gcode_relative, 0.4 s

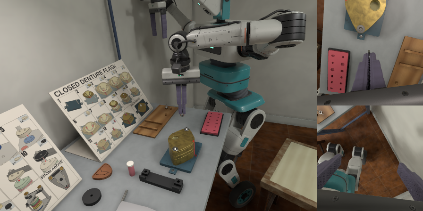R 310 -230 335, 0 0 -100, 0 -100 0, 128. L 461 267 121, 0 -1 -100, 87 -49 0, 3. Base. Camera 786 852 497, -32 -83 -46, -91 41 -9

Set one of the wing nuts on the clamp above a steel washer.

T2 G91 G1 X17.3 Y54.3 Z-6.6 A0.0 B0.0 C3.1 S0.0
